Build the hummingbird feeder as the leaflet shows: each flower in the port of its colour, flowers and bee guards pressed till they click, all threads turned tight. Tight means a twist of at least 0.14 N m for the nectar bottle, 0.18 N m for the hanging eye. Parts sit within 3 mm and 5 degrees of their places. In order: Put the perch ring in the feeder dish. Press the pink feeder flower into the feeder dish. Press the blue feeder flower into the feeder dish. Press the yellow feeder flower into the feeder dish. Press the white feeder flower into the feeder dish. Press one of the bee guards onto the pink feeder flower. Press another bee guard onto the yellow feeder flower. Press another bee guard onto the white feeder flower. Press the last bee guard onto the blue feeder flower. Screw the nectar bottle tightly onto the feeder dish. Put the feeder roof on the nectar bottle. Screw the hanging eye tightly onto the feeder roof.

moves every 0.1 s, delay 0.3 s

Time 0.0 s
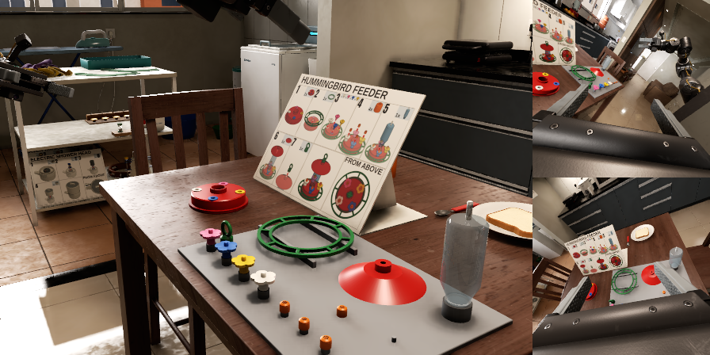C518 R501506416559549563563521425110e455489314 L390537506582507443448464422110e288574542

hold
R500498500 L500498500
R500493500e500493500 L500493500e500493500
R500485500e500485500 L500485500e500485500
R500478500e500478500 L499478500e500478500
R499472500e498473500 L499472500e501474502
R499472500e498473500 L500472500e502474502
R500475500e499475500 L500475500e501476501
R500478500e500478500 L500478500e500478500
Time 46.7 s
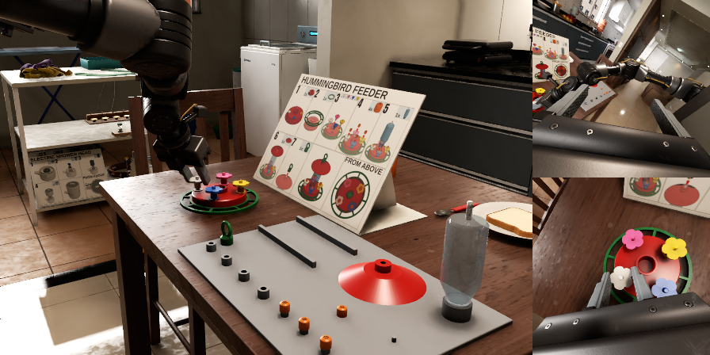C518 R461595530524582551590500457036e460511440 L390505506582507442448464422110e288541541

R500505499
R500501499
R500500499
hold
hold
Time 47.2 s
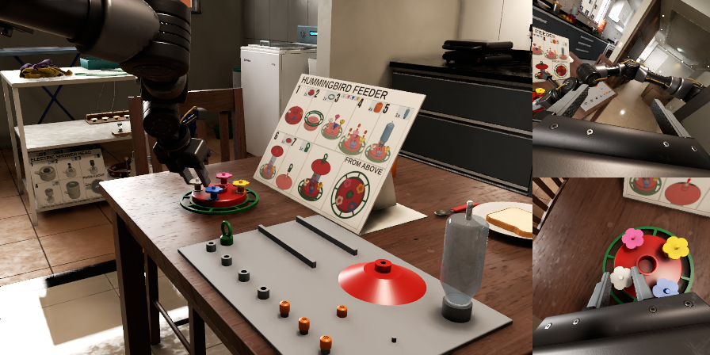C518 R461596530524583551590500457036e460511440 L390505506582507443448464422110e287541541

hold
hold
hold
R500500500500500500511
hold
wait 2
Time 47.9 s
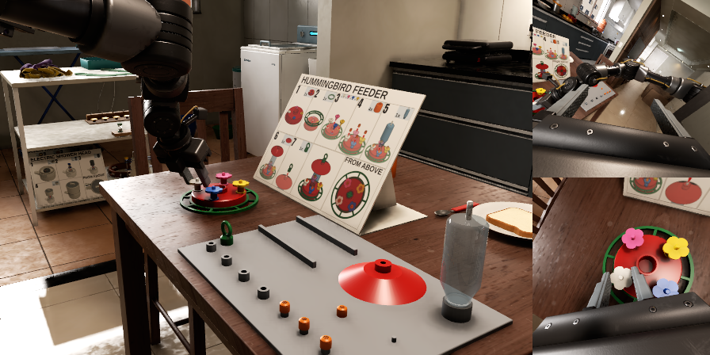C518 R461596530524583551590500457036e460511440 L390505506582507442448464422110e288541541

R500494500
R500484500
R502475494500502500478
R506470484500504500500
R511476470500506500500
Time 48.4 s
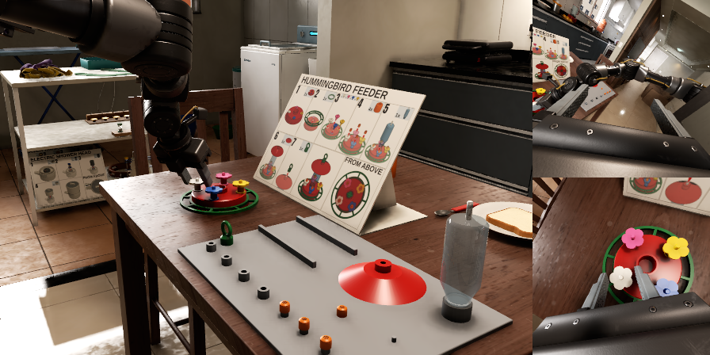C518 R461593530524583551590500457047e461510440 L390505506582507442448464422110e288541541

R516488456500509500500
R520498447500511500500e525496464
R521502444500512500500e524497462
R521503444500511500500
R520503444500511500500
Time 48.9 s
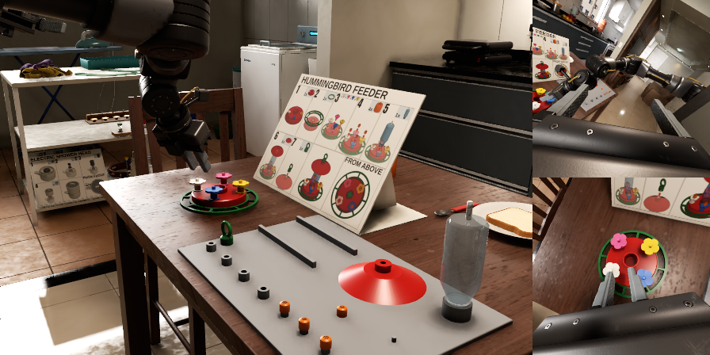C518 R465584517529583548586500449025e471504428 L390505506581507442448464422110e288541541

R520504443499512500500
R520503444499512500500
R520503444500512500500
R520503444500512500500
R520503444500511500500e509496458
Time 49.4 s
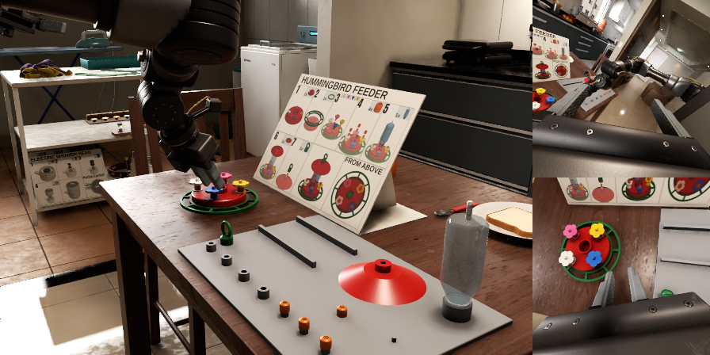C518 R475585489538582542574500433025e481504408 L390505506581507442448464422110e288541542

R520503445500511500500
R520503444500512500500
R519503443499512500500
R520502444500511500500
R520502444500511500500
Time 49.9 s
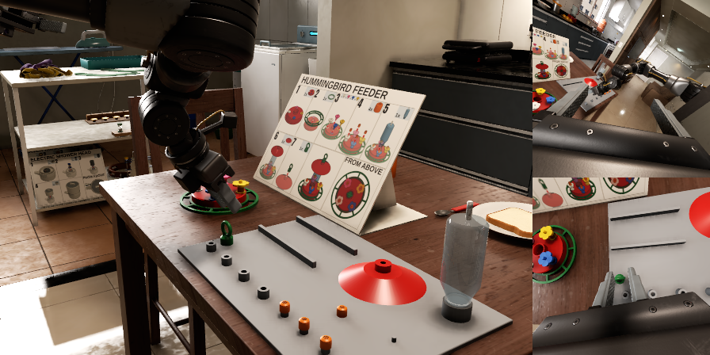C518 R486587462546582534560500420025e485503386 L390505506581507442448464422110e288541541

R519502445500512499500
R519502444499512499500e496493456
R519503445500511500500e493490454
R519502446500511500500e490492454
R517502450500510500500e489493458
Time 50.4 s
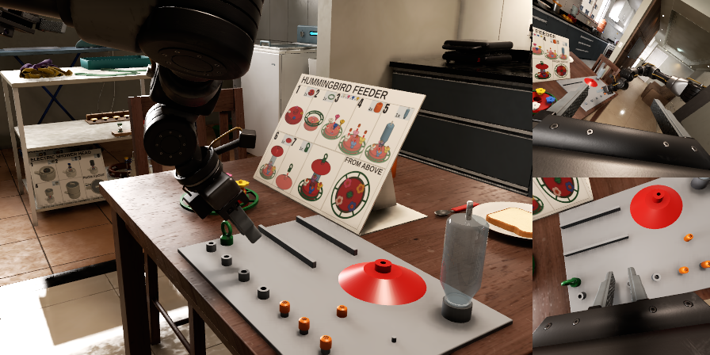C518 R495588434552582524542500409025e485501363 L390505506581507442448464422110e288541541

R513501459500508500500
R509501473500505500500
R504500488
R501500498500501499500
hold
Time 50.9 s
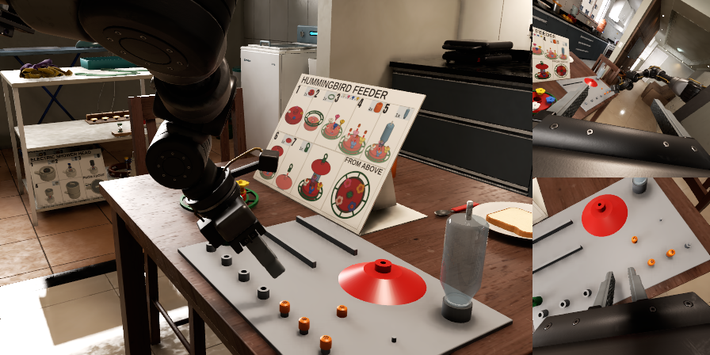C518 R503589410555582516527500404025e480498345 L390505506581507442448464422110e288541542

R500500500
R501501500
R506507501
R510514504
R509522503
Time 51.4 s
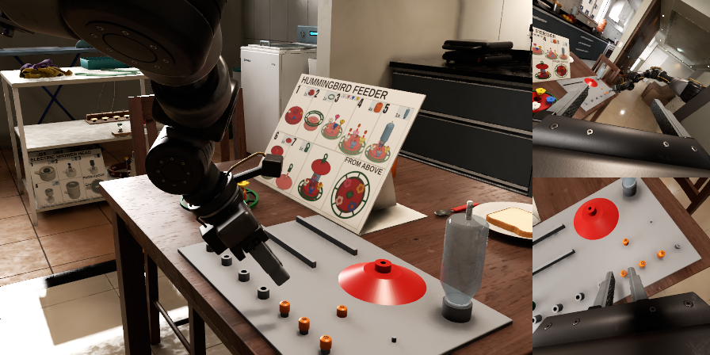C518 R504589409556582515526500403025e480498344 L390505506582507442448464422110e288541542

R505526502
R501524500
R499517500
R499509500
R499504500
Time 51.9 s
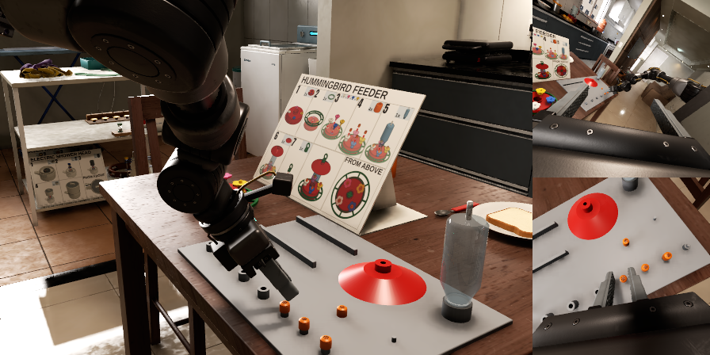C518 R507598410556582515526500403025e480503347 L390505506582507443448464422110e288541542

hold
R500500500500500500476
hold
hold
hold
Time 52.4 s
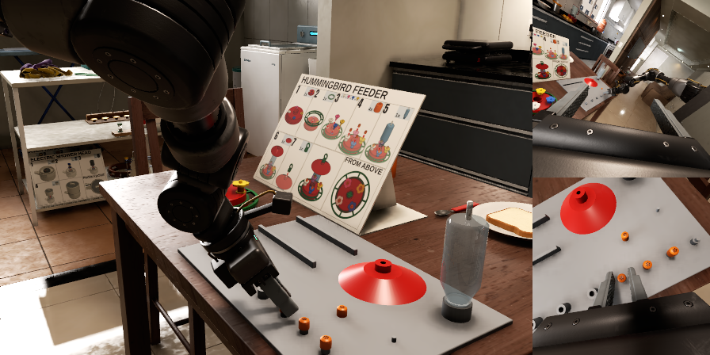C518 R507601410556582515526500403025e480504348 L390505506582507442448464422110e288541542

hold
hold
R500498500
R500490500
R500479501
R497468508500498501500
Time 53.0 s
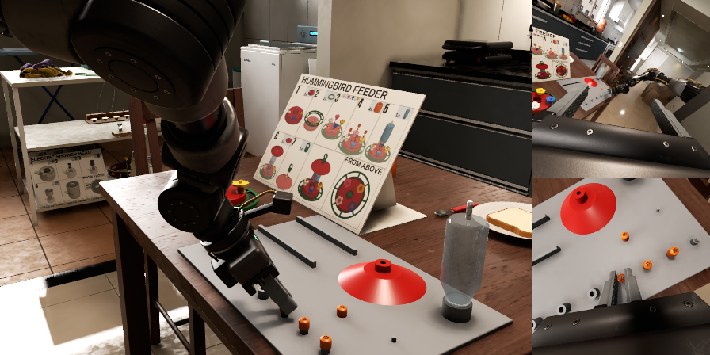C518 R507601410556582515526500403014e480504348 L390505506582507442448464422110e288541542

R495463518500496500500
R490474534499493500500
R487487549499491500500e513500541
R485497556499490500500e513504549
R484498558500489500500e509504549
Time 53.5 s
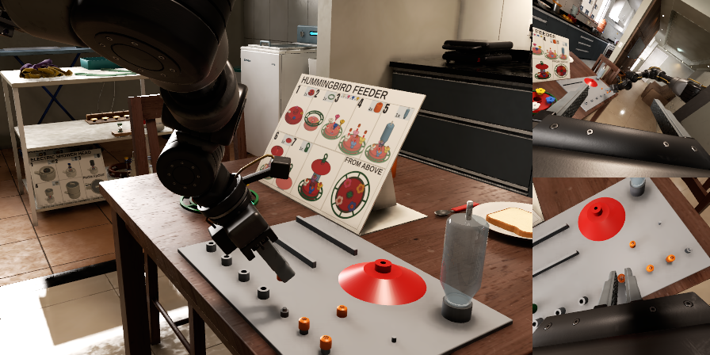C518 R505588417555582518531500405014e481499349 L390505506582507442448464422110e288541542

R483499558500489500500
R483498557500489500500
R483498557501489500500
R483498558501489500500
R483499557500489500500
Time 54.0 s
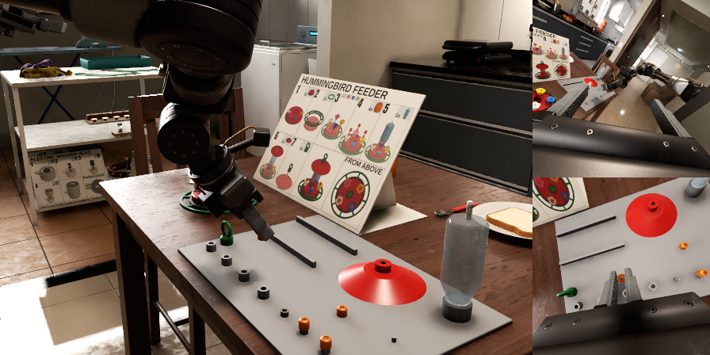C518 R497587444551582527548499412014e486502373 L390505506582507443448464422110e288541541

R483498557500488500500e496500545
R483498556500488500500
R483497556501489500500
R482498557501489501500
R483498556500489500500
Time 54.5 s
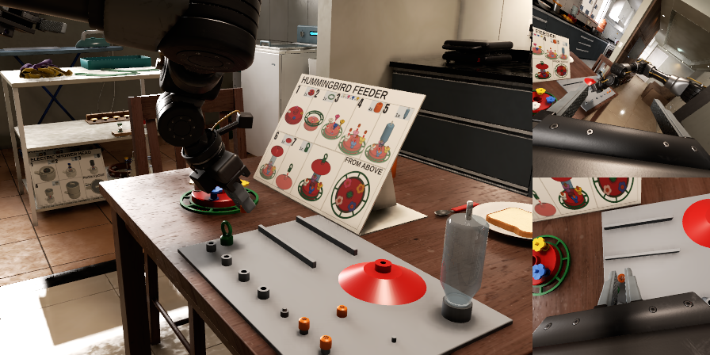C518 R489586473545582536564499423014e484503395 L390505506582507443448464422110e288541542

R483498557500489500500
R483498557500489500500
R483498557501488500500
R483498555501489500500
R483498555501489500500e477498541
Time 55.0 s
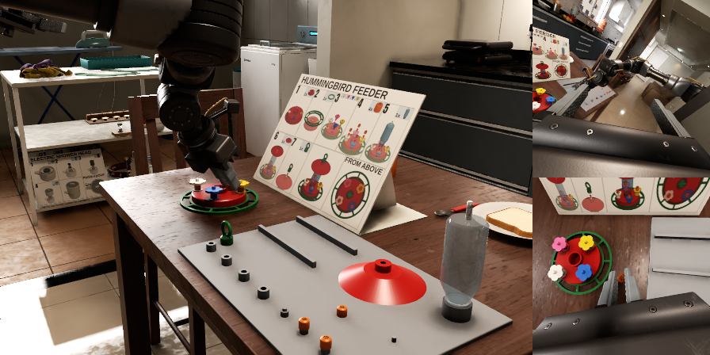C518 R481585501536582544577500436014e477505416 L390505506582507443448464422110e288541542

R484497553500489500500
R486497545500491500500
R489498534501493500500
R494499518
hold
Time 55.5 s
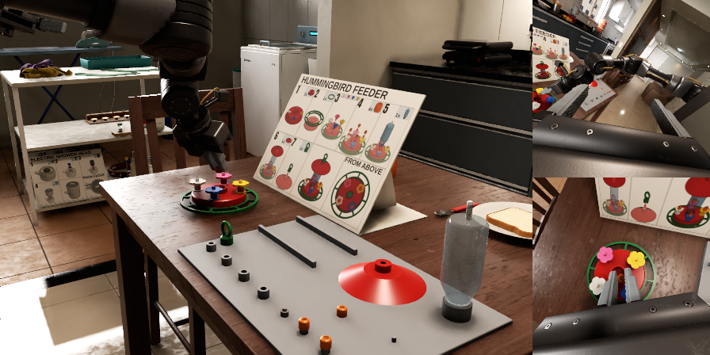C518 R472584529527582550588500452014e466504436 L390505506582507443448464422110e288541542

R500500500
hold
hold
R505502510499500499500
R509504519
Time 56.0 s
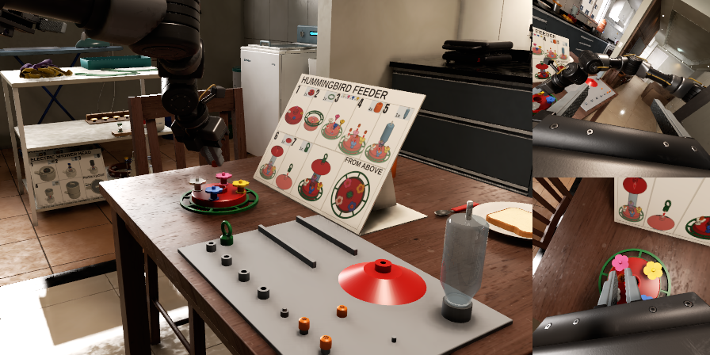C518 R471584532526582552589501454014e463505439 L390505506582507442448464422110e288541541

R511508522
R509512518
R506514511
R502514504
R500512500
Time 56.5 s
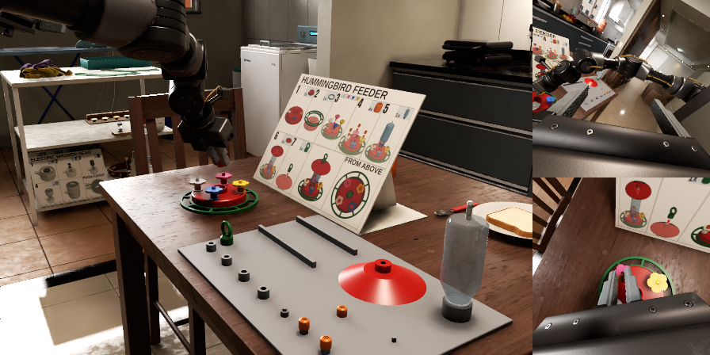C518 R474588540526582551589500454014e455507446 L390505506582507443448464422110e288541541

R500511499
R500510500
R500511499
R500512499
R500510499
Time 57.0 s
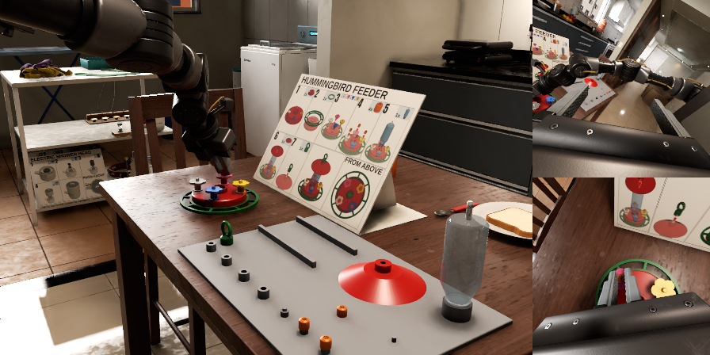C518 R475592541527581551589500454014e452511448 L390505506582507442448464422110e288541541

R500506499
R500502499
R500501499
hold
hold
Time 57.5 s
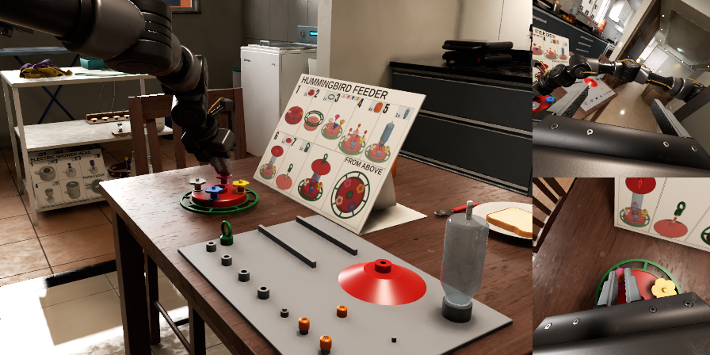C518 R475593541527581552589500454014e452511448 L390505506582507443448464422110e288541541

R500501499499500500511
hold
hold
hold
R500498500
R500489500
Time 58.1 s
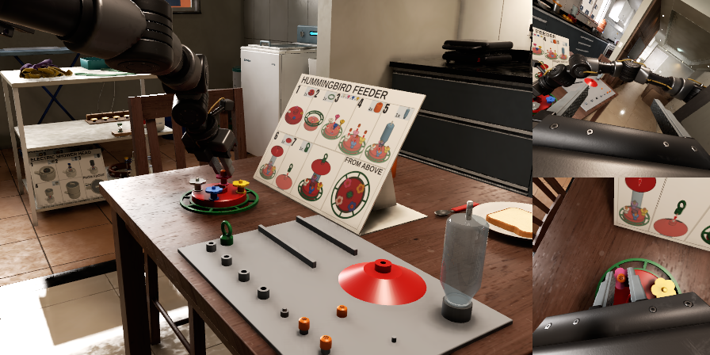C518 R475593540527582551589499454025e452511448 L390505506582507442448464422110e288541541

R501480498
R506478485501502500500
R512481470501506500500
R517490456500508500500
R520497450500510500500
R522503446500510500500
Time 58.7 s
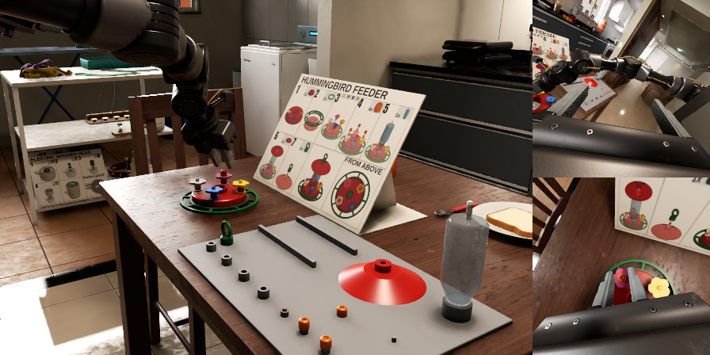C518 R476586537528582550588499453025e460506442 L390505506582507442448464422110e288541541

R521504445500510500500
R521503445500510500500e524498458
R521503445500511500500e521497459
R521503446500511500500
R521503446500511500500
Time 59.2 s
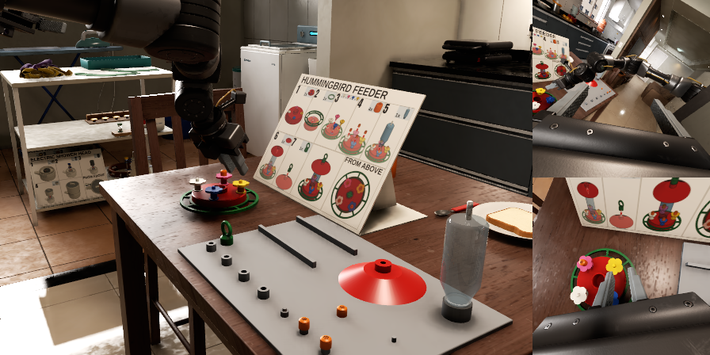C518 R487585509537581545578499437025e475505421 L390505506581507442448464422110e288541541

R521503446500510500500
R521503446500510500500
R521503446499510500500
R520503446499510500500
R521503446500511500500e506495460
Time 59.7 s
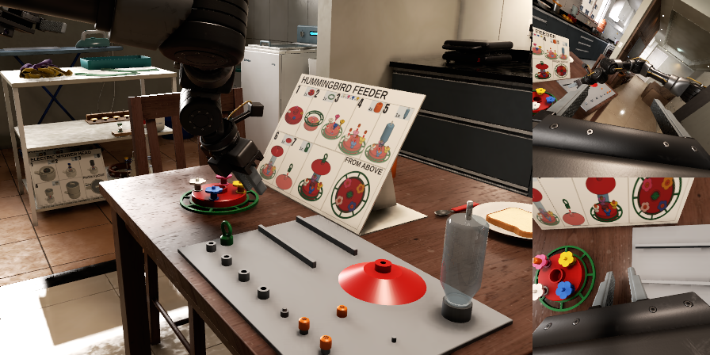C518 R497586485544581539567500426025e483504400 L390505506581507442448464422110e288541541

R521503446500511500500
R521502446500510500500
R520503445500510500500
R520503445500510500500
R520503445500511500500
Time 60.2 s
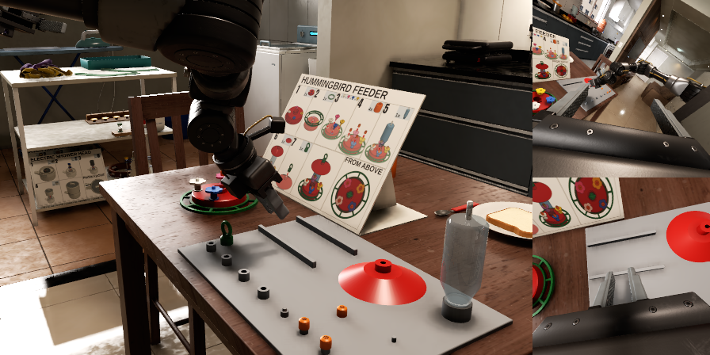C518 R507588458550581530552499415025e486502379 L390505506581507442448464422110e288541542

R520503447500510500500
R520503446500510500500
R520503446500510500500
R519502448500510499500e492493467
R516501457500508499500e493493473
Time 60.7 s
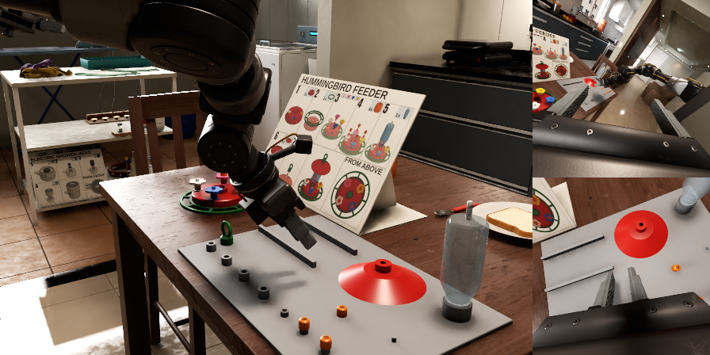C518 R518589429555581520535500406025e484501359 L390505506581507442448464422110e288541542

R512501468500506500500e495493481
R507501482500504500500e497497490
R503500493
hold
hold
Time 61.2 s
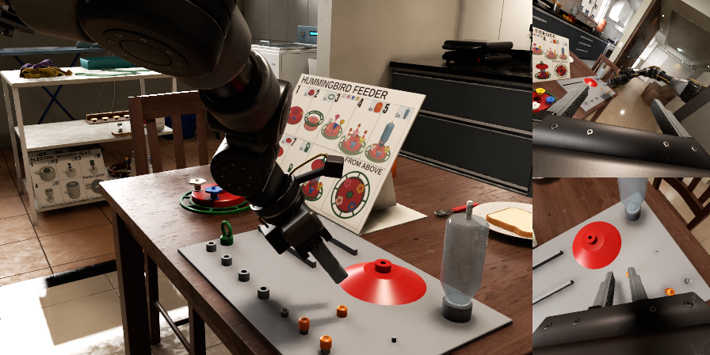C518 R525590410557581514524500403025e481498347 L390505506581507442448464422110e288541542

R503508501
R507517502
R506524502
R503527501
R500523500
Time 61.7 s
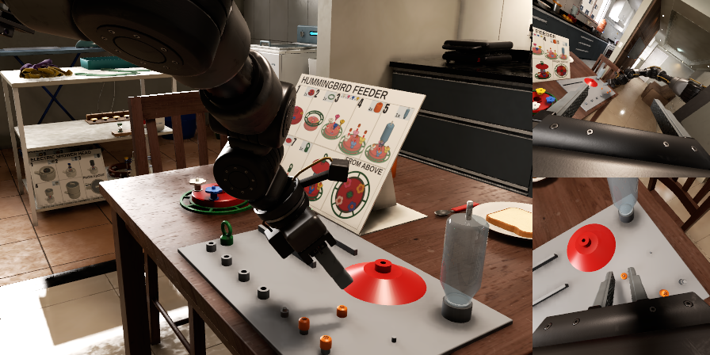C518 R526592410558581513523500403025e481500348 L390505506582507442448464422110e288541541

R500517499
R499509500
hold
hold
R500500500500500500476
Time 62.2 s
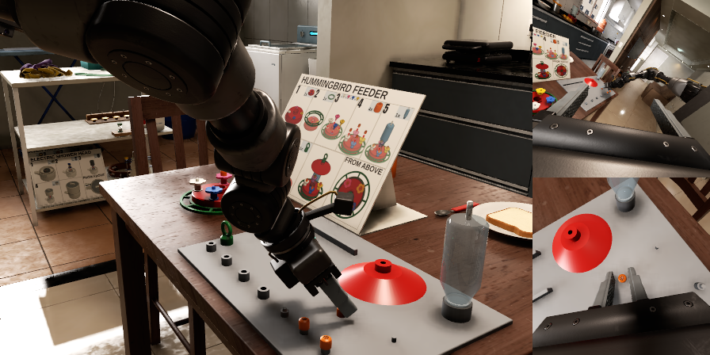C518 R528603410558581513523499403025e481505352 L390505506582507442448464422110e288541542

hold
hold
hold
hold
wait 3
R500498500
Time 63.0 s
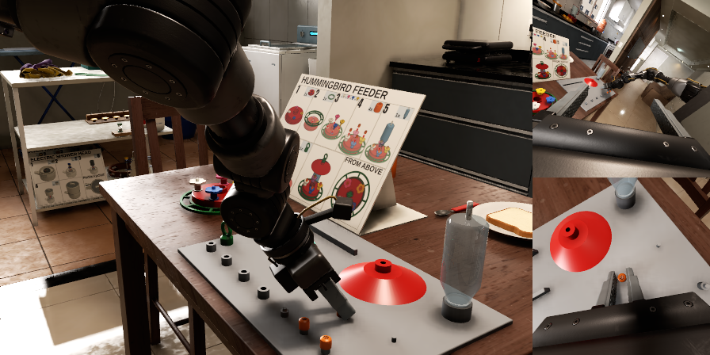C518 R527603410558581513523500403014e481505352 L390505506582507442448464422110e288541541

R500489500
R500478501
R497467508500498500500
R492463519500496500500
R486473534500493500500
R480487548500491500500e509497529
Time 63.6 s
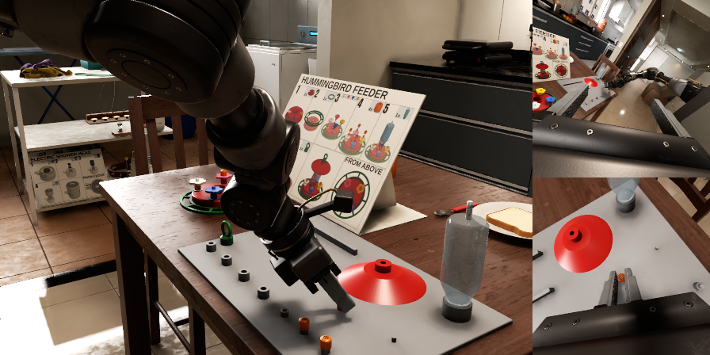C518 R527598410558581513523500403014e481501349 L390505506581507442448464422110e288541542

R477497555500489500500e510501536
R477497556500489500500e508504538
R477498555500489500500
R476497555500488500500
R476497555500488500500
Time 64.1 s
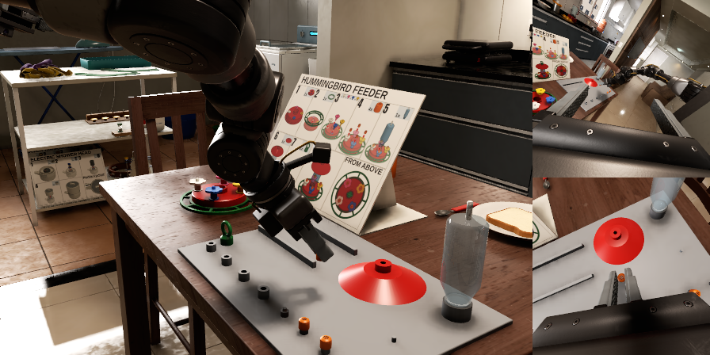C518 R519589430555581522537500407014e485500361 L390505506582507443448464422110e288541542

R476497556500488500500
R475498557500489500500
R476498555500489500500e498501544
R475497555500488500500
R476496556500488500500
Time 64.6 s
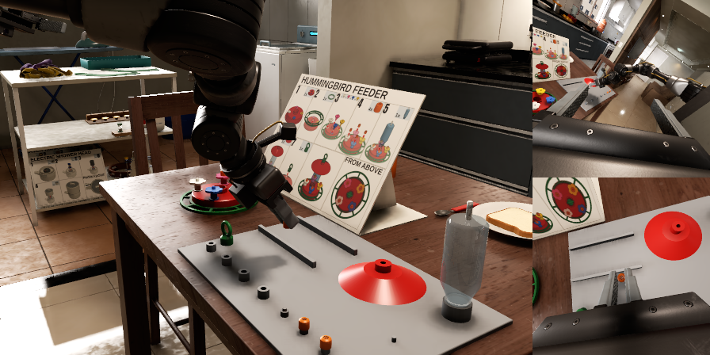C518 R507587458550581532554500416014e486503382 L390505506582507443448464422110e288541542

R475497555500489500500
R476497555500489500500
R476497555501489500500
R476496555501488500500
R476497553500488500500
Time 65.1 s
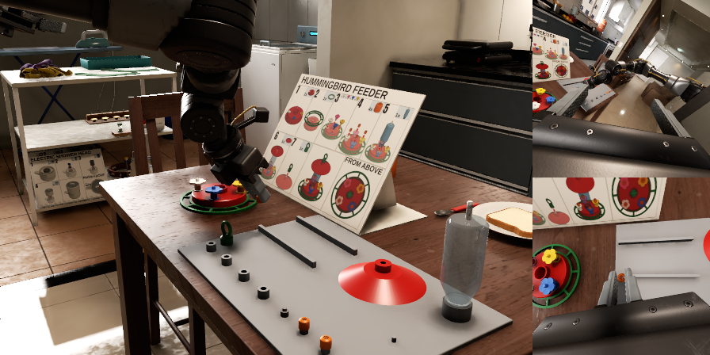C518 R495586485543581540569499428014e482504403 L390505506582507443448464422110e288541541

R476497552500489500500e482498542
R480498544500491500500
R485498533500493500500
R492498518
hold
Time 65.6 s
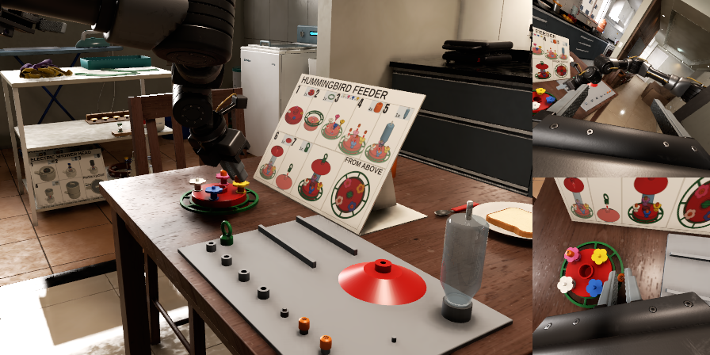C518 R483585512534581548582500443014e474504424 L390505506582507443448464422110e288541542

hold
hold
hold
R506501509
R512503518501499500500
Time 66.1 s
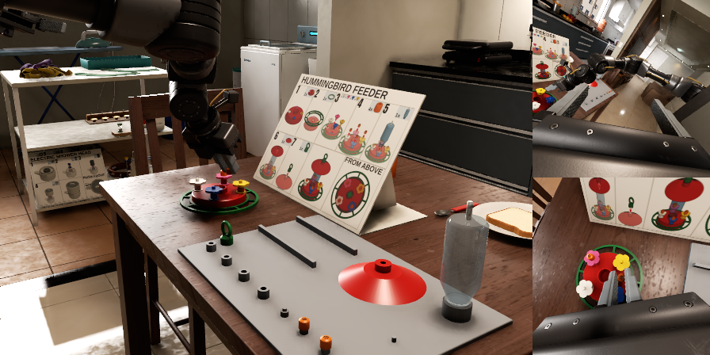C518 R480585518532581550584500446014e472504427 L390505506582507442448464422110e288541542

R514507521
R512512517
R508514510
R503514504
R500513500
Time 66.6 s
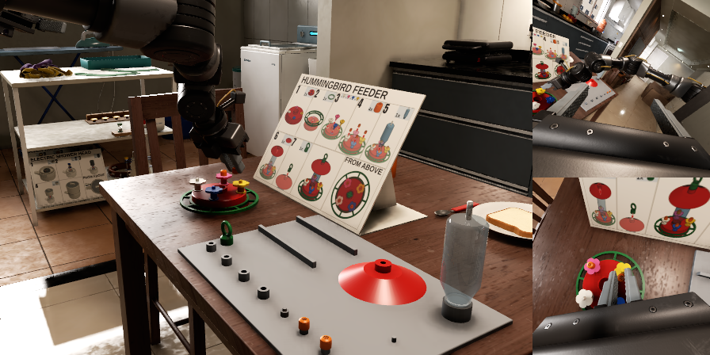C518 R484587525531581550585500447014e468507433 L390505506582507443448464422110e288541542

R500511500
R500510500
R500511499
hold
R500510499
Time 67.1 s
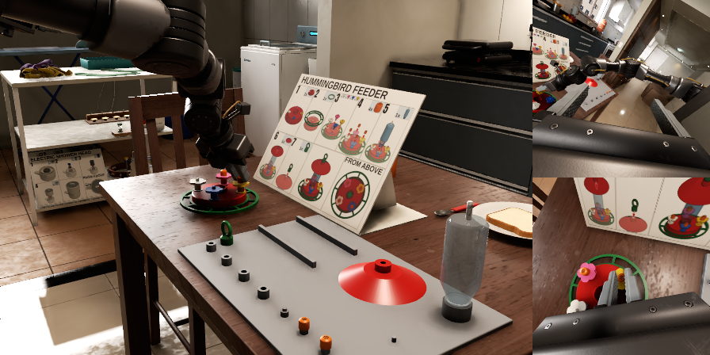C518 R486592527532580551585500447014e465510434 L390505506582507442448464422110e288541542

R500505499
R500501499
R500500499
hold
hold
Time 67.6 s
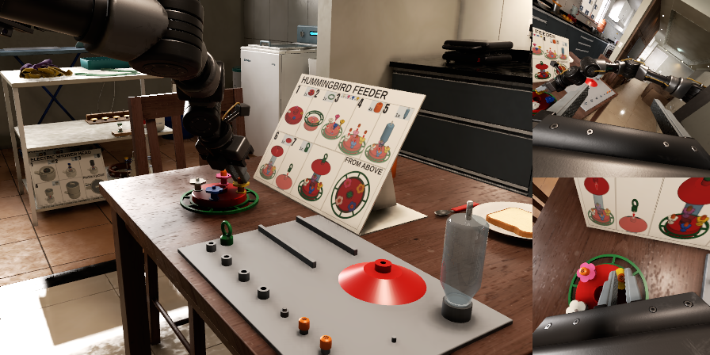C518 R486592526532580551585500447014e465510434 L390505506582507443448464422110e288541541

R500500500500500501512
R500500500
hold
hold
R500498500
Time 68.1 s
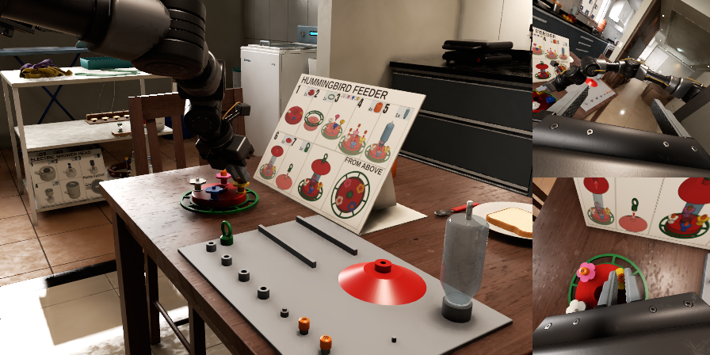C518 R486592526531580551585501447014e465510434 L390505506582507442448464422110e288541542

R500489500
R501480497500501499500
R504478483499504500500
R506482468499506500500
R509490453500509500500
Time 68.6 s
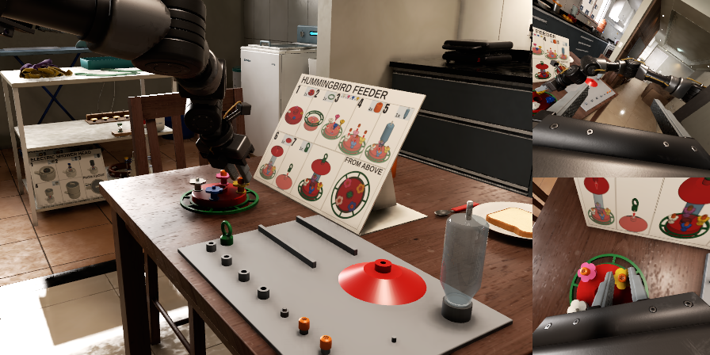C518 R486590526531580551585501447026e467508433 L390505506582507442448464422110e288541542

R511497446500510500500
R512502442499511501500e521497458
R511503442499511501500e518496459
R511503442499511501500
R511503442499511500500
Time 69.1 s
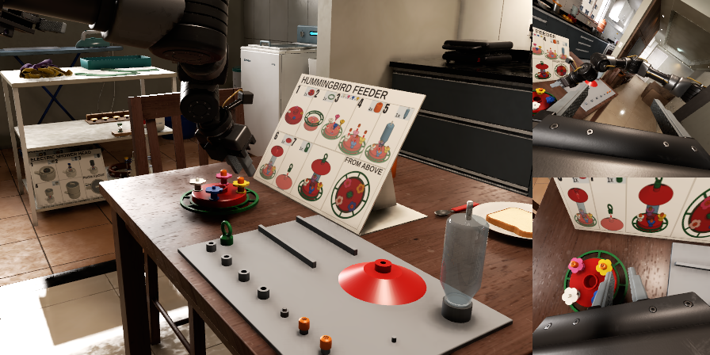C518 R490584507537581546577500437026e477504416 L390505506581507442448464422110e288541541

R511503441499512500500
R511503441499512501500
R511503442500511501500
R511503443500511501500
R510503443499511500500
